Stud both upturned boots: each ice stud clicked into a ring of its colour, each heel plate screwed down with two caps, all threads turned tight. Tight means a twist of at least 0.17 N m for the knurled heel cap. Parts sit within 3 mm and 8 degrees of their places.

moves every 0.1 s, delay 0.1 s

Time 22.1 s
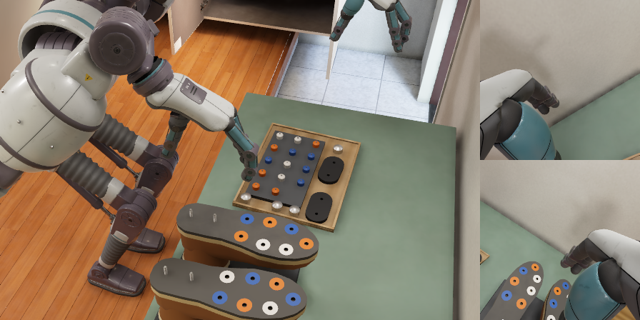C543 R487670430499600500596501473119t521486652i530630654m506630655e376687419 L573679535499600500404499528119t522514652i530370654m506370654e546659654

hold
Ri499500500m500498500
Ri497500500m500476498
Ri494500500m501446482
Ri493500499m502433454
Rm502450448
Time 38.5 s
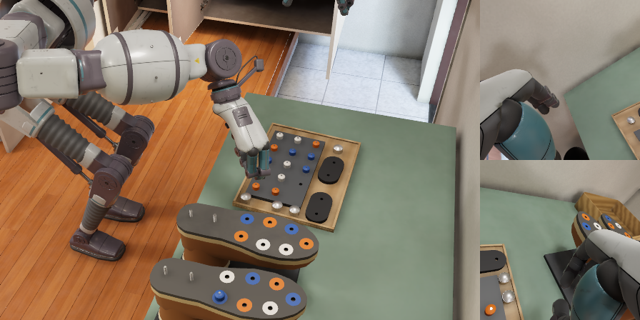C543 R507733485500600499542500409009t524538633i526579635m508555593e394650465 L548679576499600500404499528119t522514652i530370654m506370654e521659694

R505541527e530503505
R504535524
R503526518
R502516511
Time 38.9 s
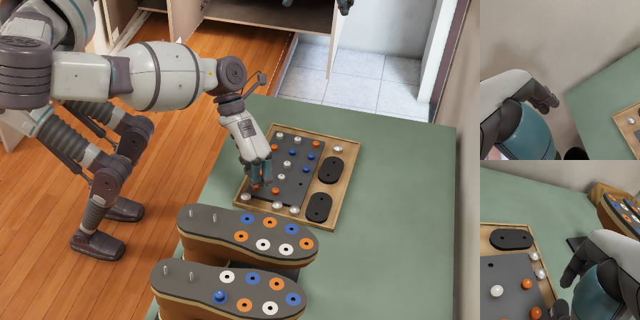C543 R509749496500600500542500409009t524538633i526579635m508555593e406651467 L548679576499600500404499528119t522514652i530370654m506370654e521659694

R501507505
hold
hold
hold
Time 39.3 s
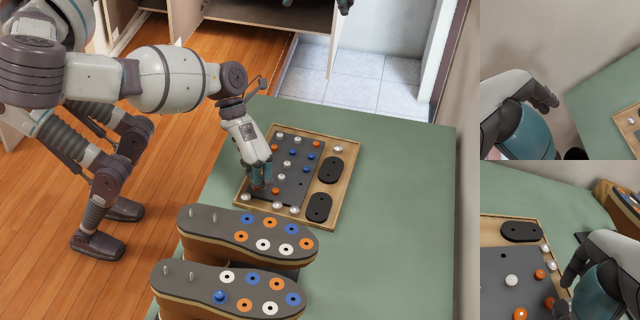C543 R509752498500600500542500409009t524538633i526579635m508555593e407651467 L548679576499600500404499528119t522514652i530370654m506370654e521659694

R500506500
R500512500
R500516500
R500516499t500501500i500498500
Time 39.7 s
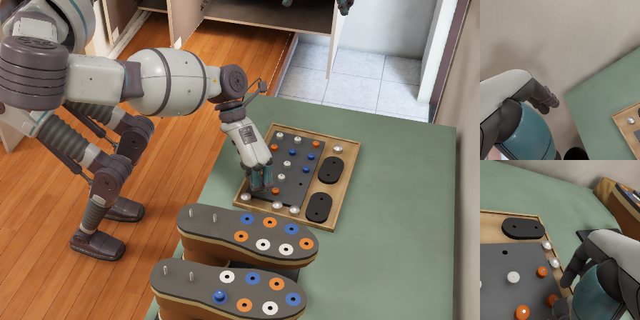C543 R509756498500600500542500409009t524538633i526579635m508555593e409652467 L548679576499600500404499528119t522514652i530370654m506370654e521659694

R500514499t500504500i501495500
R500511500
R500506501i501495500
Rt500498500i500495500
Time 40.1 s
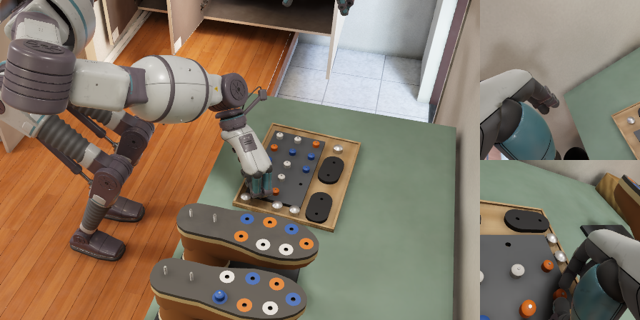C543 R509761498500600500542500409004t524541633i527575635m508555593e411654467 L548679576499600500404499528119t522514652i530370654m506370654e521659694

Rt500498500i500499499
R500502499t500502499i500497498m500500497
Rt501507498i501495497m500499496
Rt501508497i501494497
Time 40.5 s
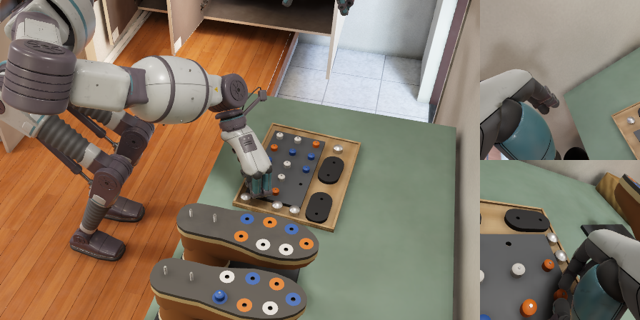C543 R509761498500600500542500409004t524540632i527573634m509555591e411654467 L548679576499600500404499528119t522514652i530370654m506370654e521659694

Rt501508498i501493498m500500496
Rm500500496
Ri501493497m500500496
R500501500m500500496
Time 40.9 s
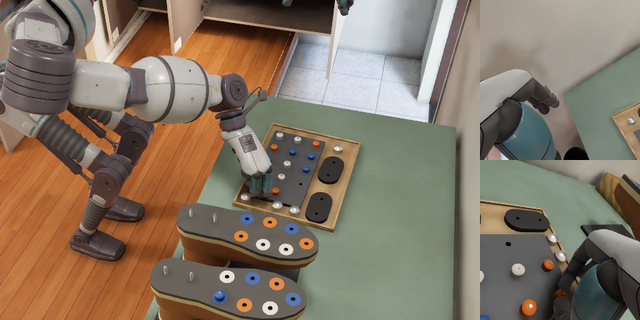C543 R509761498500600500542500409002t524541632i527573635m509554586e411654467 L548679576499600500404499528119t522514652i530370654m506370654e521659694

Rm500500496
hold
Rm500500496
R500501500
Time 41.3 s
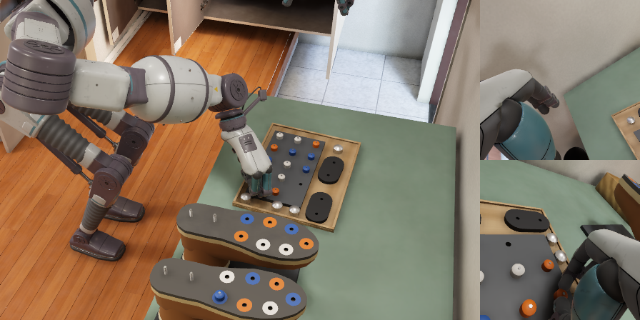C543 R509761498500600500542500409002t524541632i527573635m509554582e411654467 L548679576499600500404499528119t522514652i530370654m506370654e521659694

R500497500
R500491500m500502498
R500481499t501508497i501492496
R500472497
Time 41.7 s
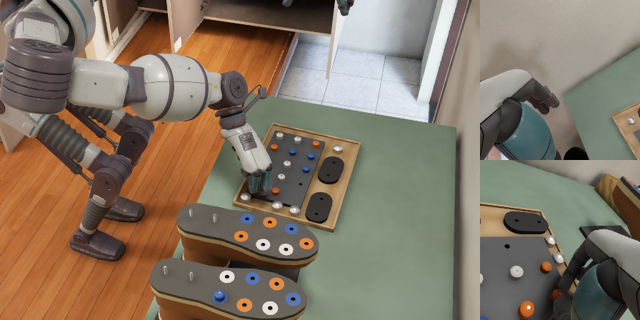C543 R509757498500600500542500409002t524542633i527572635m509556579e409652467 L548679576499600500404499528119t522514652i530370654m506370654e521659694

R499463488t501505498i501495498
R498457479t501503499i501497499
R498454473m500499501e469497494
R498455472e471498495
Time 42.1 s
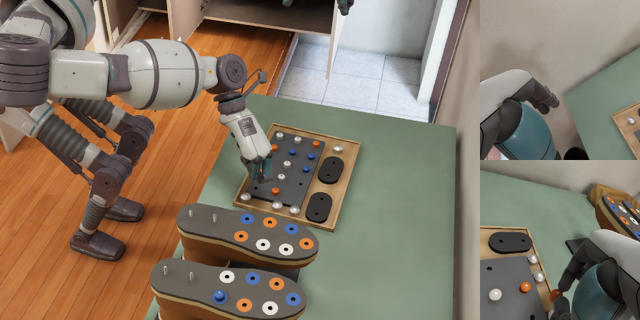C543 R509739490500600500542500409002t524542633i527572635m509556578e398649466 L548679576499600500404499528119t522514652i530370654m506370654e521659694

R498455472t500504499e474499496
R498455471t500505498i500496498
R498458467t500504499i500496499
R497464462
